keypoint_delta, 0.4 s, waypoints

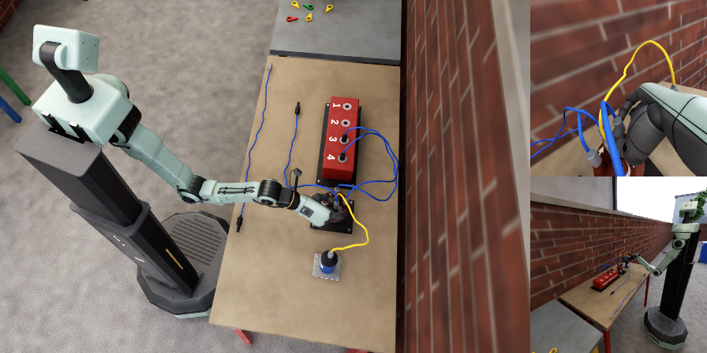R 182 1322 598, 69 59 42, 53 -3 -85, 4, tips 22 39 129, 26 71 131, 8 54 76, -14 52 67. Base. Camera 2345, -5 88 48, 100 6 0

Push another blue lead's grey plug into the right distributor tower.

R498512500501502494496504501t503515493i501485491m500501499r500499499 B500500500
